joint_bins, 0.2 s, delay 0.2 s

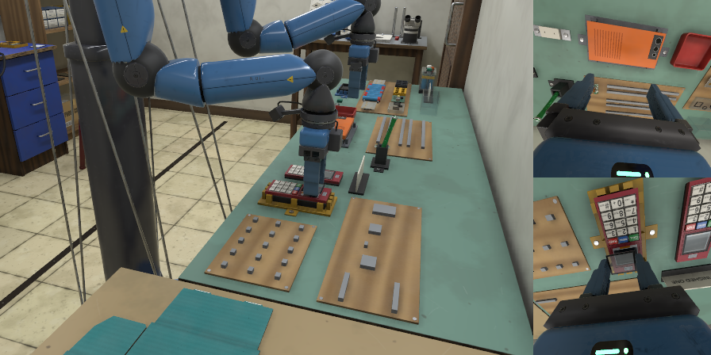R joints -24 1 96 0 -97 21, 414 -70 49, 0 0 -100, -5 100 0, 46. L joints 27 4 109 0 -112 -27, 407 383 137, 0 0 -100, 0 100 0, 94. Torso joints 775. Base. Camera 608 -871 440, -31 85 -42, 93 35 2

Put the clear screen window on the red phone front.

127 128 128 128 128 129 97 128 128 128 128 128 128 255 128 128 128 128
